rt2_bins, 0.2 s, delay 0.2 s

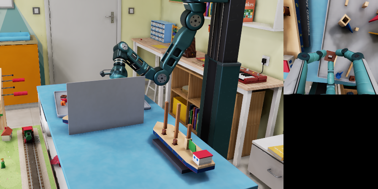R 480 62 82, 5 3 -100, -22 -98 -4, 30, tips 0 -22 152, 21 12 152, -21 12 152. Base. Camera 690 1544 624, -21 -92 -34, -98 21 3

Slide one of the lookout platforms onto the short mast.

0 133 148 160 138 121 126 228 128 128 128 128 128 128 128 128 128 128 128 128
